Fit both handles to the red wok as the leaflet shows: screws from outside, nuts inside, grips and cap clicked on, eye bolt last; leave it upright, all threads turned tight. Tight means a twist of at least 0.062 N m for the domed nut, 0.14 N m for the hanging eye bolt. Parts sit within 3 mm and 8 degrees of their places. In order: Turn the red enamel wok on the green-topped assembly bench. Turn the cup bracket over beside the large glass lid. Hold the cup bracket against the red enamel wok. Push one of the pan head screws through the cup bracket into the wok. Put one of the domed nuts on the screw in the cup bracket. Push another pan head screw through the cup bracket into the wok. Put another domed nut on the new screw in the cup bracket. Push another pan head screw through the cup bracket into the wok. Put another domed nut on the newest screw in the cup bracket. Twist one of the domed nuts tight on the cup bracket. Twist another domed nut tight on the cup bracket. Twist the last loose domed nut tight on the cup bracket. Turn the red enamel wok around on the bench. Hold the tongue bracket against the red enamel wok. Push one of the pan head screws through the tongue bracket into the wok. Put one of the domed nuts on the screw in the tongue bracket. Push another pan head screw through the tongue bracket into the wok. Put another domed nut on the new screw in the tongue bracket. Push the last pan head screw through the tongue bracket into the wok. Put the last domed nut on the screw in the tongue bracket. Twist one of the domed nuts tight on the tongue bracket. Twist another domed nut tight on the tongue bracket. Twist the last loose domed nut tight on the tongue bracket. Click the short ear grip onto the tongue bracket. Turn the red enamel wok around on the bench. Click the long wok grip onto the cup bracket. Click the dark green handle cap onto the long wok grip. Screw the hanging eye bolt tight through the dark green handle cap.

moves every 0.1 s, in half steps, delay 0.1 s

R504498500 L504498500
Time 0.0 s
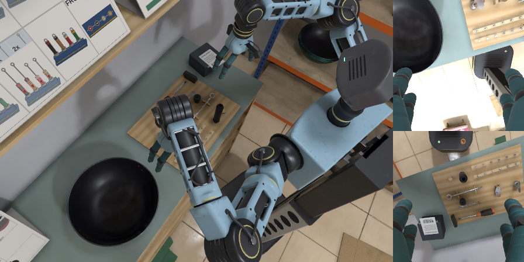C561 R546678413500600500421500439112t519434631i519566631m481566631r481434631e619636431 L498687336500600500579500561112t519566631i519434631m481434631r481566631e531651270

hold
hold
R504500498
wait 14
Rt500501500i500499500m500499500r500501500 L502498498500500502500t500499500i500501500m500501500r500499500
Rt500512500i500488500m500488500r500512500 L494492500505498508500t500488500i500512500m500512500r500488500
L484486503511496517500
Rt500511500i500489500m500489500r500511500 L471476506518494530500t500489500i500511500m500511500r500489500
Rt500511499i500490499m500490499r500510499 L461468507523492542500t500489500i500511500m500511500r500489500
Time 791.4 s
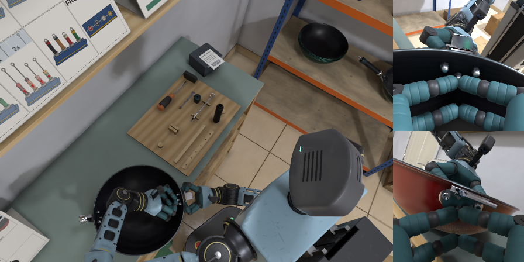C561 R503757319404477484494462592000t519493610i519508609m481506611r481493612e627744312 L503757315583555511526479406000t519507610i519492610m481494609r481507609e460685246

L501498516607526523500t500497498i500507497m500504497r500496497
L501496516618530526500i500507497m500505497r500495497
L501494516620534524500t500495498
L503492516614536523500i500507496m500505497r500495497
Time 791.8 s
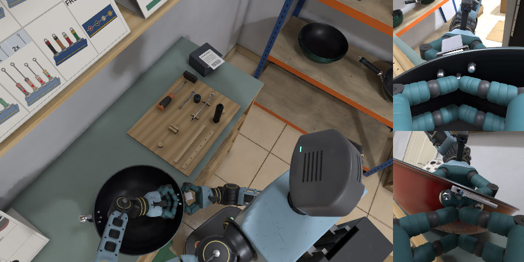C561 R503757319404477484494462592000t519493610i519508609m481506611r481493612e627744312 L502757318579552531512536407000t519507609i519493609m481494608r481506608e462685239

L503494512583528517500
Lt500495497i500508495m500506496r500494496
Lt500495496i500509493m500507495r500493495
hold
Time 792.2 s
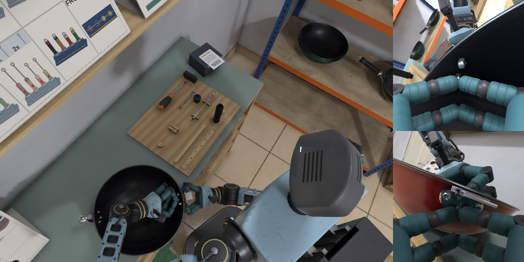C561 R503757319404477484494462592000t519493610i519508609m481506611r481493612e627744312 L502756320580544540495572431000t519506609i519493610m481495608r481506608e463686237

hold
L504500500t500494495i500511492m500508494r500492494
L504498502522508506500
L505492506559524513500t500493495i500512491m500509493r500491493
L507486509595540522500
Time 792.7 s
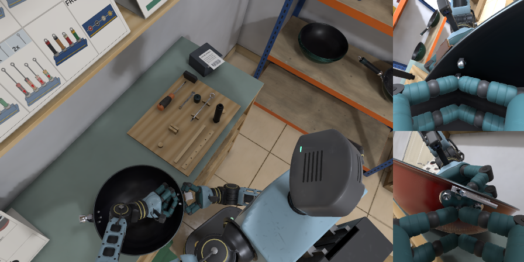C561 R503757319404477484494462592000t519493610i519508609m481506611r481493612e627744312 L502756320580543541495573432000t519507609i519493609m481495608r481506608e463686237

L509482509616550527500t500492494i500513490m500510492r500490492
L511480507624552530500e492516527
L512478503628552530500i500514489m500511491r500489491e492516529
L512480497628552528500t500491493i500514488m500511490
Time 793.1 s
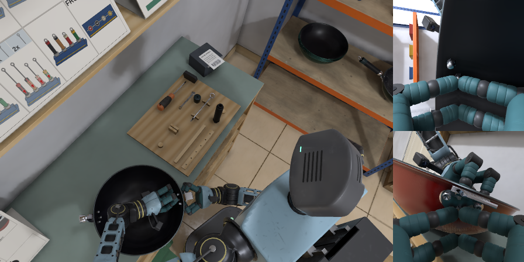C561 R503757319404477484494462592000t519493610i519508609m481506611r481493612e627744312 L503753321586530541473595487000t519507609i519493609m481495608r481505608e462689239

L513480493628554528500i500515487m500512490r500488490
L513484493606546525500
L508490495571530516500t500490492i500516486m500513489r500487489
L506494496
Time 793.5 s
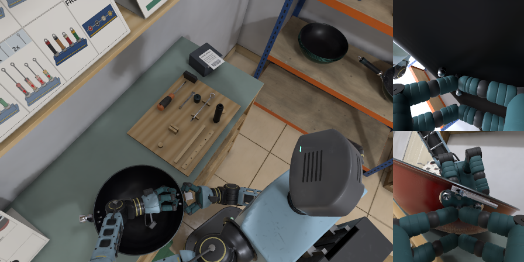C561 R503757319404477484494462592000t519493610i519508609m481506611r481493612e627744312 L505750321593519532465574557000t519507609i519493609m481495608r481505608e461692244

hold
hold
hold
hold
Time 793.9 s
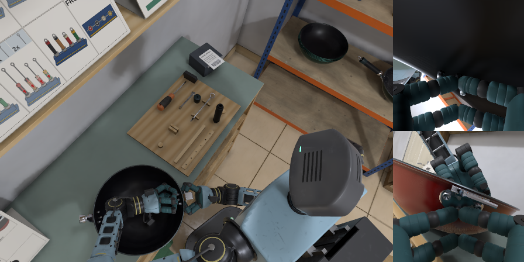C561 R503757319404477484494462592000t519493610i519508609m481506611r481493612e627744312 L505749320594517529467563570000t519507609i519493610m481495608r481505608e461692245

L506496495539512511500
L509492489578524522500
L511492483612532531500
L510494479624532534500
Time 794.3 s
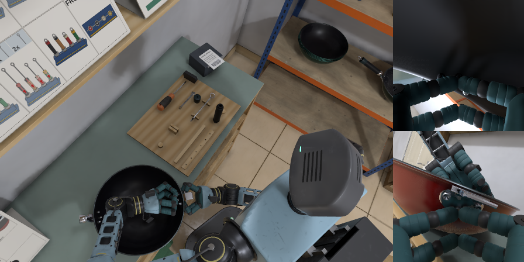C561 R503757319404477484494462592000t519493610i519508609m481506611r481493612e627744312 L506749319595517526469543585000t519507609i519493609m481495608r481505608e461693245

L510498479630530533500
L508502477632532529500e502502494
L506506478632536525500e500506506
L504508480625540522500
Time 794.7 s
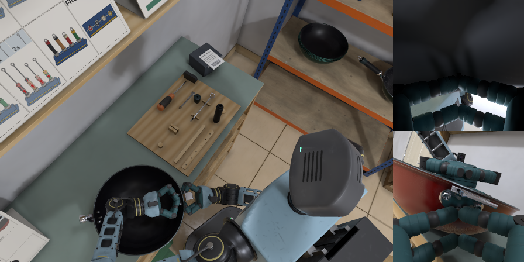C561 R503757319404477484494462592000t519493610i519508609m481506611r481493612e627744312 L506749316596518521484471594000t519507610i519493609m481495608r481505608e462693243

L503506486589530515500
L503504492551518510500
hold
hold
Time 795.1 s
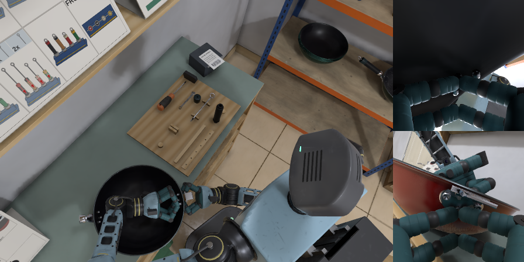C561 R503757319404477484494462592000t519493610i519508609m481506611r481493612e627744312 L506750314597517514502430571000t519507610i519493609m481495608r481505608e461694245

hold
hold
L502504496537516509500
L501510492577534518500
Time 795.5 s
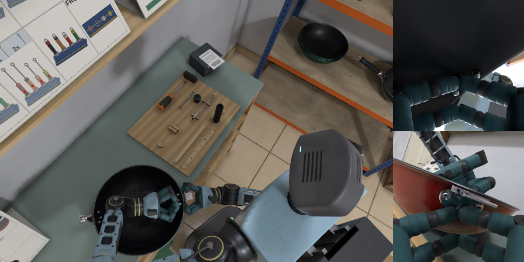C561 R503757319404477484494462592000t519493610i519508609m481506611r481493612e627744312 L506750313597518514503429570000t519507610i519493609m481495608r481505608e461694245

L499516490610546525500
L499518492622552528500
L496520496626554528500
L496520500628554530500
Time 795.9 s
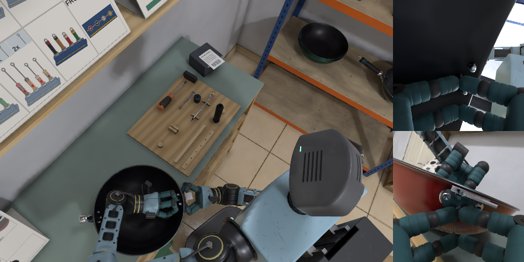C561 R503757319404477484494462592000t519493610i519508609m481506611r481493612e627744312 L506752312596526503525405517000t519507610i519493609m481495608r481505608e461696247

L496518504628554530500e498494500
L495518508622552528500
L498512506589538521500
L500506504549522512500
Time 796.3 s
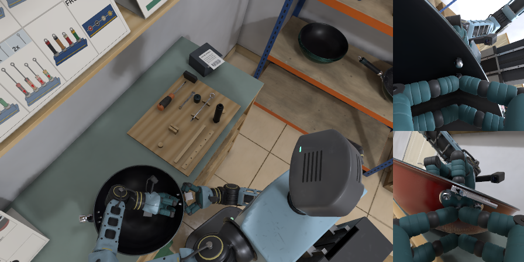C561 R503757319404477484494462592000t519493610i519508609m481506611r481493612e627744312 L504756313591542499534424445000t519507610i519493609m481495608r481505608e461696247

hold
hold
Lt500489490i500515487
hold
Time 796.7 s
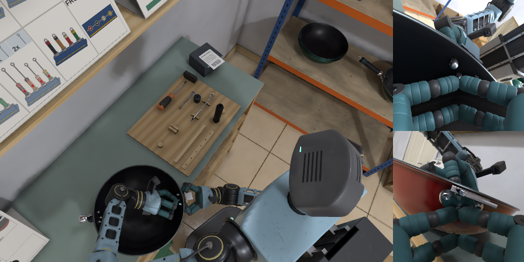C561 R503757319404477484494462592000t519493610i519508609m481506611r481493612e627744312 L504756313589545499533433433000t519507610i519493609m481495608r481505608e461695246

L504500498500500500500t500494495i500508494m500507495r500493495
Lt500500501i500501500m500499500r500499500
Lt500502500i500498500m500498500r500502500
Lt500505500i500495500m500496500r500504500
Lt500508500i500492500m500494500r500507500
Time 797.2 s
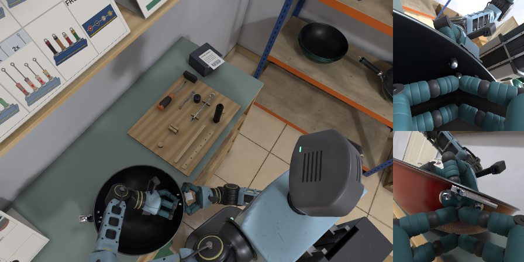C561 R503757319404477484494462592000t519493610i519508609m481506611r481493612e627744312 L504756313589545499533434433000t519508610i519492609m481493609r481507609e461695246

Li500492500m500494500
L502500500t500503500i500496500r500505500
Lt500502500i500499500
hold
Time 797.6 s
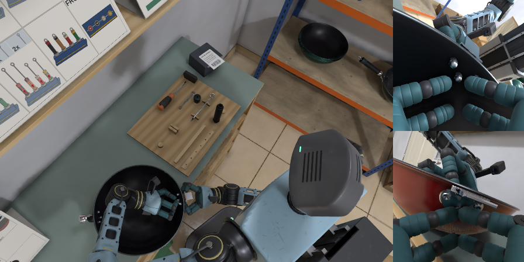C561 R503757319404477484494462592000t519493610i519508609m481506611r481493612e627744312 L504756313590545499533433433012t519514609i519485609m481487609r481514609e461695246

Lm500499500
L504496498478490496500
L504490494441474487500
L505484490403458478500
L507478491380450472500
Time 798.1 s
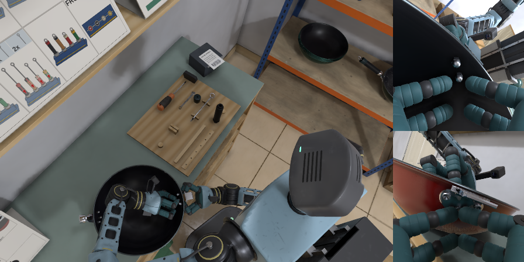C561 R503757319404477484494462592000t519493610i519508609m481506611r481493612e627744312 L504756312591541499535422448013t519515609i519486609m481486609r481514609e461696247

L508478495370446469500t500499500
L512478499366446469500
L510478505366444469500e501492492
L509478509366444469500e501488486
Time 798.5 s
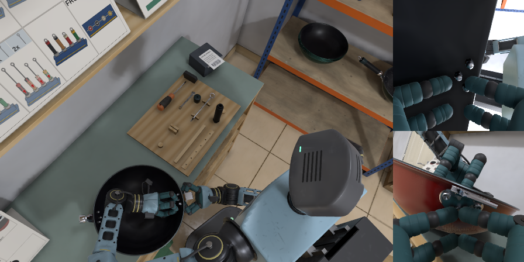C561 R503757319404477484494462592000t519493610i519508609m481506611r481493612e627744312 L505752312597525503524405522012t519514609i519486609m481486609r481514609e461696247

L507480513366444471500e501484482
L505482516366448473500e502482480
L503486518364454475500e501486486
L500490522364460475500e498486496
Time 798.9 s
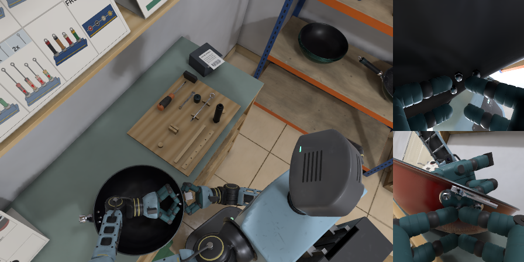C561 R503757319404477484494462592000t519493610i519508609m481506611r481493612e627744312 L506749314597517518494446584012t519514609i519486609m481486609r481514609e461694244

L500496522362464471500
L498498524362466469500
L496504522364464465500
L494508520365460463500
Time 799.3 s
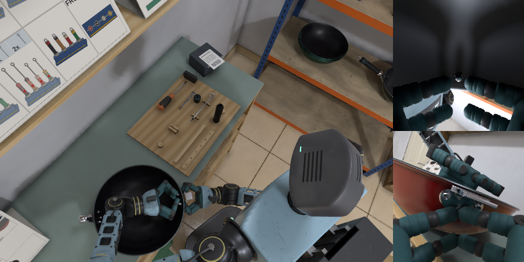C561 R503757319404477484494462592000t519493610i519508609m481506611r481493612e627744312 L506748318596518523474511596012t519514609i519486609m481486609r481514609e461692244

L493512515367452463500
L493516511366448465500
L491518507366444469500
L494520504366444469500
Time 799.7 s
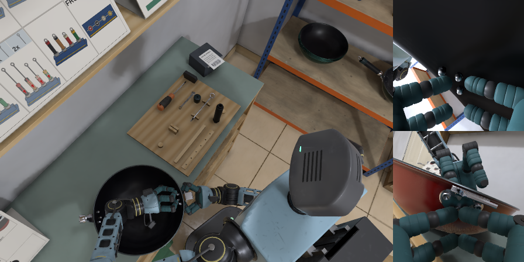C561 R503757319404477484494462592000t519493610i519508609m481506611r481493612e627744312 L504750321592519533465577554012t519514609i519486609m481486609r481514609e461692243

L494520500366444469500
L494520496368442469500
L495518492368442469500
L497516488366442469500
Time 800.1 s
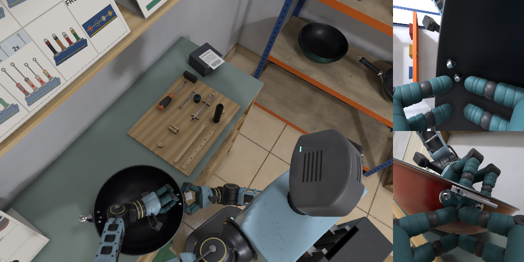C561 R503757319404477484494462592000t519493610i519508609m481506611r481493612e627744312 L502754321584534542479592467012t519514609i519486609m481486609r481514609e462688239

L499514484364446471500
L503512482360450475500e491484515
L506508480356456474500
L508504479352462472500
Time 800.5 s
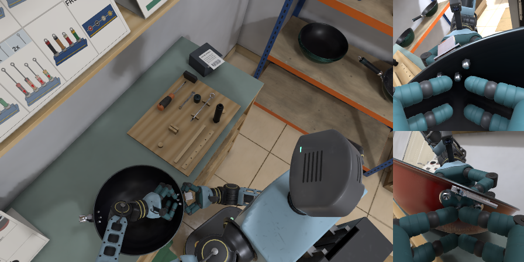C561 R503757319404477484494462592000t519493610i519508609m481506611r481493612e627744312 L502757318579551533509544411012t519514609i519486609m481486609r481514609e463686237

L507502483376470476500
L507502489419482485500
hold
hold
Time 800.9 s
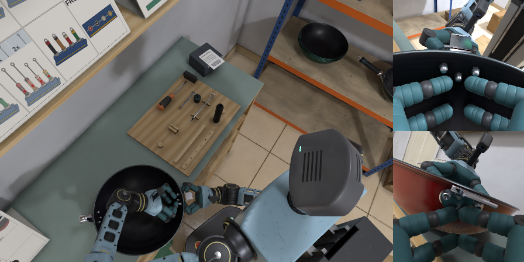C561 R503757319404477484494462592000t519493610i519508609m481506611r481493612e627744312 L503758315583555512526482405011t519514609i519486609m481486609r481514609e460685245

L504498498496498500500
hold
hold
L504498500500500500500
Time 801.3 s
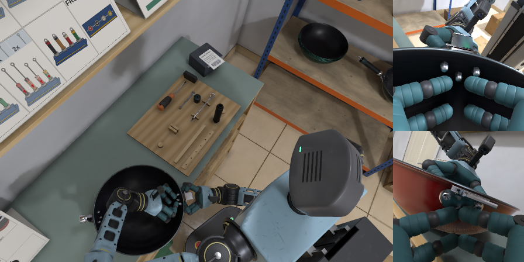C561 R503757319404477484494462592000t519493610i519508609m481506611r481493612e627744312 L503758315583555511527479406011t519514609i519486609m481486609r481514609e460685246

Lt500495500i500505500m500505500r500495500
hold
Lt500495500i500505500m500505500
L502498500t500495500i500505500m500505500r500495500
Lt500495500i500505500m500505500r500495500
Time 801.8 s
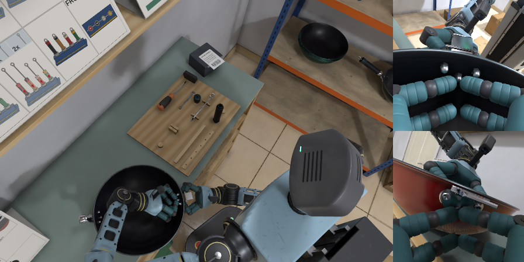C561 R503757319404477484494462592000t519493610i519508609m481506611r481493612e627744312 L503758315583555511527479406003t519509609i519490609m481490609r481510609e460685246

Lt500499500i500505500m500505500
L502498500506502500500t500498498i500503497m500502498r500498498
L504500506539510509500i500504496m500503497r500498497
L501500510577518518500t500495497i500505496m500504497r500496497
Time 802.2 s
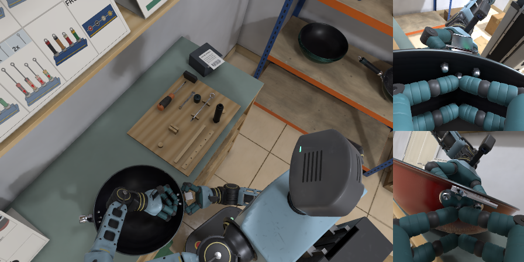C561 R503757319404477484494462592000t519493610i519508609m481506611r481493612e627744312 L503757315583555512526480406000t519507609i519493610m481494609r481507609e460685246

L501498514607524523500m500504497
L501496516618530524500i500506496m500504497r500495497
L503492518620534524500
L503490516614536523500
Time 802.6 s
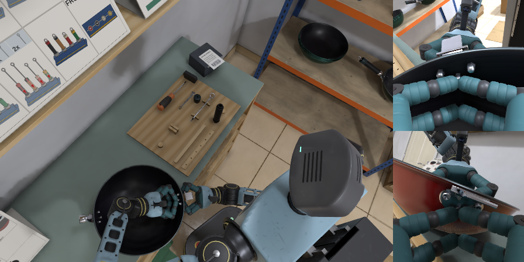C561 R503757319404477484494462592000t519493610i519508609m481506611r481493612e627744312 L502757318580552531512536407000t519506609i519492609m481494608r481506608e462685239

L503492512583528517500t500495497i500508495m500505497r500495497
L503496508547516510500i500509494m500506496r500494496
hold
hold
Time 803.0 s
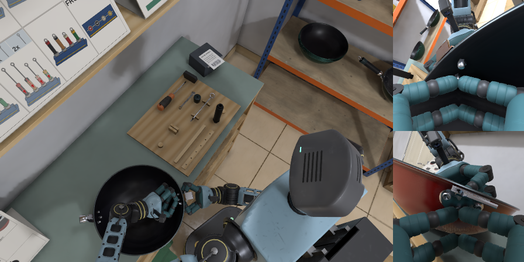C561 R504757319404477484494462592000t519493610i519508609m481506611r481493612e627744312 L502756320581543540496572430000t519507609i519492610m481494608r481506608e463686237

hold
hold
L504494504539516509500
L505490508579532518500
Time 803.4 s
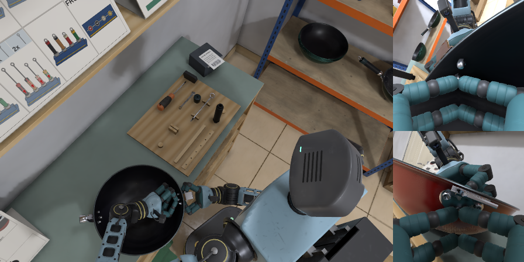C561 R504757319404477484494462592000t519493610i519508609m481506611r481493612e627744312 L502756320581543541495574433000t519507609i519493610m481494608r481506608e463686237

L507484511610546527500
L511480509622552530500
L512480505626552530500e492516527
L514478501628554528500t500497499i500505497m500503498r500497499e491518531
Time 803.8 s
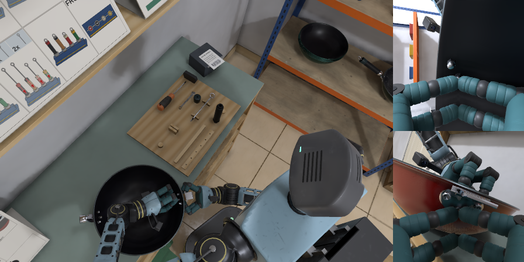C561 R504757319404477484494462592000t519493610i519508609m481506611r481493612e627744312 L503753321586530541473595486000t519506609i519493609m481494608r481506608e462688239

L514480497630554529500e491518533
L515482493622550528500e494518530
L513486493591536519500t500498499r500497498
hold
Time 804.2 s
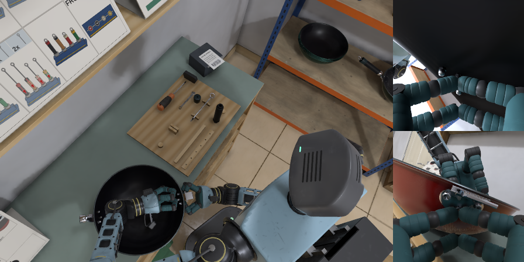C561 R504757319404477484494462592000t519493609i519508609m481506611r481493612e627744312 L504750321593519532465574557000t519505609i519494609m481494609r481506609e461691243

hold
hold
hold
L506498500500502500500
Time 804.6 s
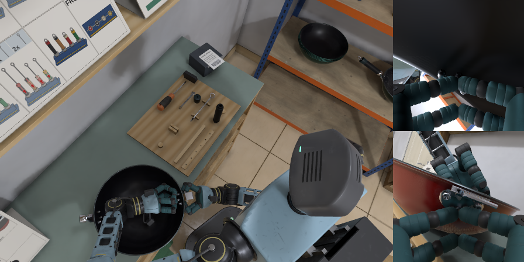C561 R504757319404477484494462592000t519493609i519508609m481506611r481493612e627744312 L505749320594517530467564570000t519506608i519494609m481494609r481506609e461692245

hold
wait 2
Rt500502499i500497498m500498499r500501500 Li500503498m500503498r500498498
Rt500499500i500499500m500499500r500499500 Lt500503500i500499499m500498499r500502499
Rt500498500i500502500m500502500r500498500 Lt500507501i500494500m500494500r500506500
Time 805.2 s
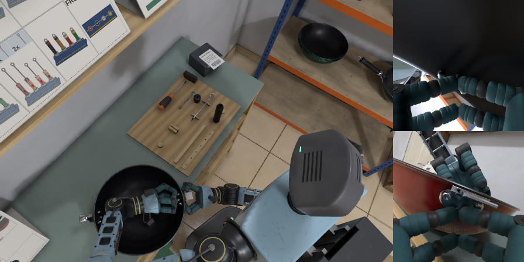C561 R504757319404477484494462592000t519493609i519508609m481506611r481493612e627744312 L505749320594517529467563570000t519505608i519494609m481494609r481506609e461692245

Rt500495500i500505500m500505500r500496500 Lt500508501i500493500m500492501r500507501
Rt500492500i500509500m500509499r500492499 Lm500494501r500506501
Rt500494500i500507500m500507499r500494498
Rt500498500i500502500
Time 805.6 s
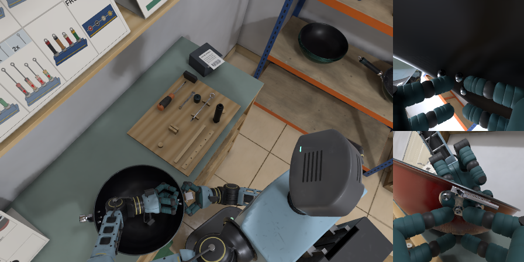C561 R503757319404477484494462592007t519488609i519512609m481510611r481489612e627744312 L505749320594517529467564570009t519513609i519488609m481487609r481512609e461692245

Ri500501500m500501499r500499498
hold
Li500499500
hold
Ri500500501
L502498500
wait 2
R504498500t500505500i500495500m500495500r500505500
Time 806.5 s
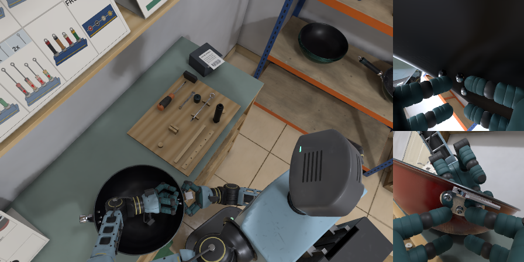C561 R503757319404477484494462592012t519486609i519514609m481514609r481486609e627744312 L505749320594517529467564570011t519514609i519486609m481486610r481514609e461692245

hold
R506498502t500505500i500495500m500495500r500505500
Rt500505500i500495500m500495500r500505500
Rt500505500i500495500m500495500r500505500
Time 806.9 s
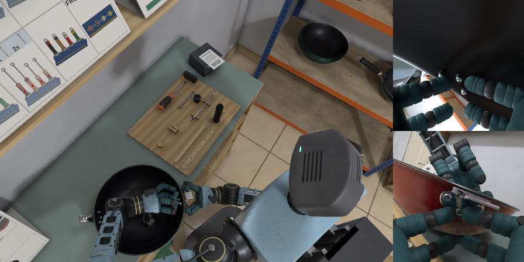C561 R504757319404478484494462592003t519491609i519510609m481510609r481490609e627744312 L505749320594517529467564570012t519514609i519486609m481486610r481514609e461692245

Rt500501499i500499499m500499499r500501499
Rt500506494i500491492m500492493r500508493
Rt500512487i500482481m500483482r500517482
Rt500517481i500476470m500478472r500523472
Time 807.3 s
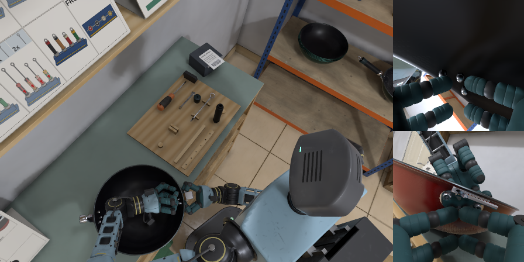C561 R504757319404477484494462592000t519493610i519508610m481507609r481493609e627744312 L505749320594517529467564570012t519514609i519486609m481486610r481514609e461692245

Rm500479475r500521475
Rt500518481m500479476r500521476
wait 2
R502500496488494497500
R502500494476490494500
R503500492465486491500
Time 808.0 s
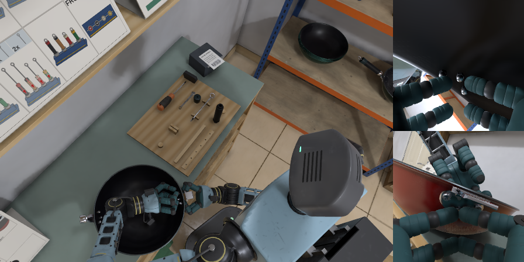C561 R504757319404478484493463593000t519493609i519508609m481504606r481495606e627744312 L505749320594517529467564570012t519514609i519486609m481486610r481514609e461692245

R502500494463486491500
R502500496472488494500
hold
hold
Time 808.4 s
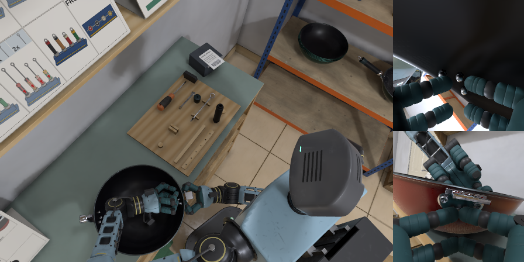C561 R504757318404479481485481597000t519493609i519508609m481504606r481495606e628745316 L505749320594517529467564570012t519514609i519486609m481486610r481514609e461692245

hold
hold
R502500498488496497500
R504500496480492496500
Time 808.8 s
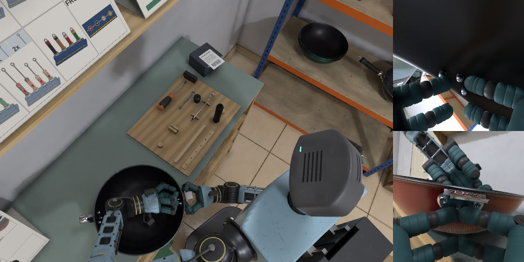C561 R504757318404479480483484597000t519493609i519508609m481504606r481495606e628745316 L505749320594517529467564570012t519514609i519486609m481486610r481514609e461692245

R504500496480492496500
hold
hold
hold
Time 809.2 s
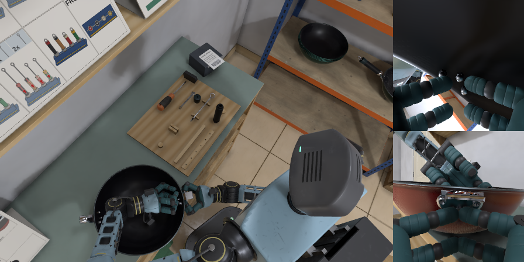C561 R504757318405479479480492598000t519493609i519508609m481504606r481495606e628745318 L505749320594517529467564570012t519514609i519486609m481486610r481514609e461692245

hold
R502500496490496497500
R502500496482492495500
hold
hold
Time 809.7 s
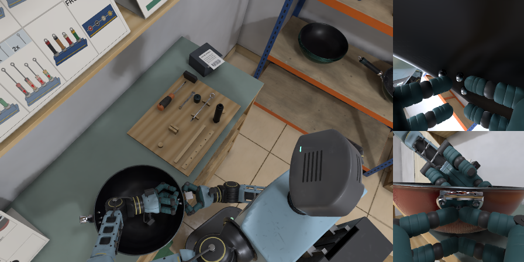C561 R504757317405479478478497598000t519493609i519508609m481504606r481495606e629746319 L505749320594517529467564570012t519514609i519486609m481486610r481514609e461692245

R502500498496498500500
hold
Rt500518482i500476469
hold
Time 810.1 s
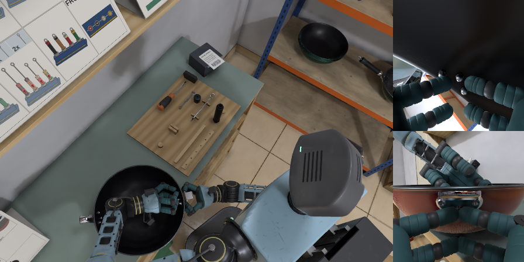C561 R504757317405479477476501597000t519493609i519508609m481504606r481495606e629746320 L505749320594517529467564570012t519514609i519486609m481486610r481514609e461692245

Rt500510491i500484486m500488489r500512489
Rt500500499i500501500m500500501r500501500
Rt500498500i500502500m500502500r500498500
Rt500495500i500505500m500504499r500496499
R504498500t500492500i500507500m500506499r500494499
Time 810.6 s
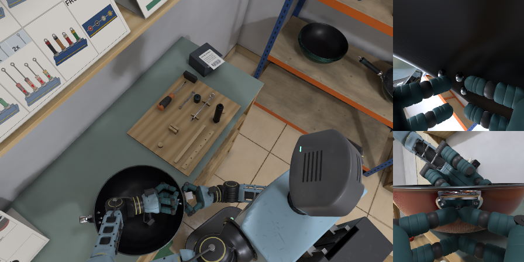C561 R504758317405480477476501597000t519493609i519508609m481506608r481494608e629746320 L505749320594517529467564570012t519514609i519486609m481486610r481514609e461692245

Rt500494500i500505500m500506501r500494501
Rt500497500m500505502r500495502
Rm500504502
Rr500498501
